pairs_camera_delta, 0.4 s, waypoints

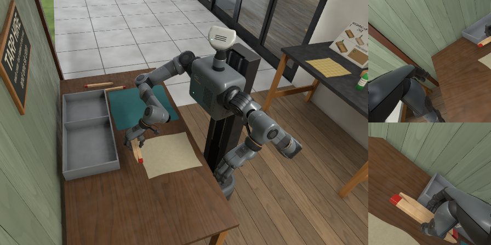R -256 126 1319, -6 72 69, -94 18 -27, 31, tips 17 20 124, 25 68 125, 6 68 124, -15 69 121. L 176 183 978, -7 72 69, 85 -32 42, 96, tips 17 13 122, 29 -106 123, 6 -107 125, -18 -107 121. Base. Camera 1129, 7 -72 -69

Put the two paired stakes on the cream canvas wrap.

R: position x=-5 y=+32 z=+25 grip=-15 thumb thumb_x=+0 thumb_y=+16 thumb_z=-3 index index_x=-1 index_y=-9 index_z=-2 middle middle_x=+0 middle_y=-5 middle_z=-1 ring ring_x=+0 ring_y=-3 ring_z=-1 | L: position x=+0 y=+0 z=+0 | base forward=+0 left=+0 turn_left=+0.0
